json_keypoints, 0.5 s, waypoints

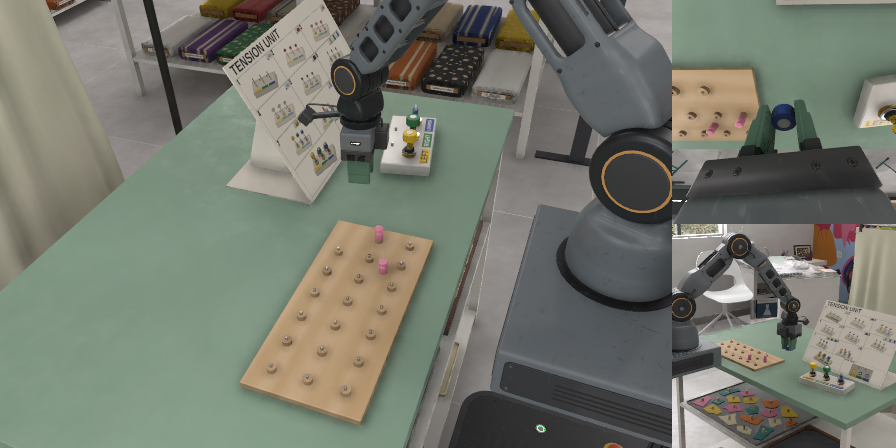R 490 -160 95, 0 1 -100, 21 -98 -1, 27. Base. Camera 153 664 701, 33 -70 -63, -92 -40 -4
{"arm": {"points": [489.9, -160.8, 215.1, 485.4, -137.1, 95.2, 495.2, -183.0, 95.0]}, "base": [0.0, 0.0, 0.000]}

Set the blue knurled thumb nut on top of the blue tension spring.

{"arm": {"points": [486.3, -346.8, 233.0, 482.2, -325.8, 113.1, 491.1, -367.0, 113.0]}, "base": [0.1, 0.0, 0.000]}
